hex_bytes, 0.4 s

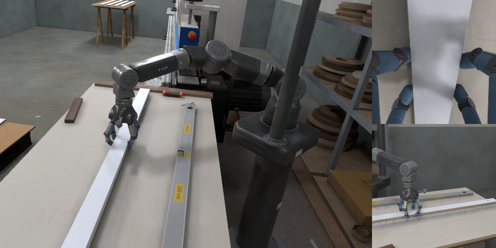R -188 576 978, -4 100 0, -72 -3 69, 65, tips 0 -43 146, 40 8 145, 7 38 145, -39 -7 145. Camera 610, 4 44 90, 100 -9 0

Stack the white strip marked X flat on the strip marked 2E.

8018007E88008008008347FA72A8298EE88083587891884E711788833
